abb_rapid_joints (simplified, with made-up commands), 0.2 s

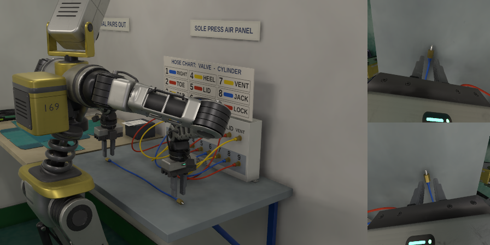R joints 73 64 -108 130 -118 68 -16, 288 -225 41, 0 3 -100, -100 4 0, 24. L joints 62 67 -94 126 -120 78 -28, 307 274 41, 1 10 -100, 100 -4 0, 24. Torso joints 453. Base. Camera -528 -1244 617, 61 75 -25, 77 -63 1
T_ROB_R: MoveAbsJ [72.5,63.9,-108.0,129.7,-118.3,68.3,-15.7], v10, fine, tool0;
T_ROB_R: g_MoveTo 23.9;
T_ROB_L: MoveAbsJ [62.1,67.3,-94.3,125.9,-120.2,77.6,-28.4], v10, fine, tool0;
T_ROB_L: g_MoveTo 23.8;
Set_torso [453.2];
Set_base [0.0,0.0,0.0];

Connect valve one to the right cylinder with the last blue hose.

T_ROB_R: MoveAbsJ [74.4,55.4,-110.0,129.2,-119.9,79.0,-7.3], v200, fine, tool0;
T_ROB_L: MoveAbsJ [62.9,60.2,-96.0,126.1,-124.8,89.1,-21.1], v150, fine, tool0;
Set_base [0.1,0.0,0.0];
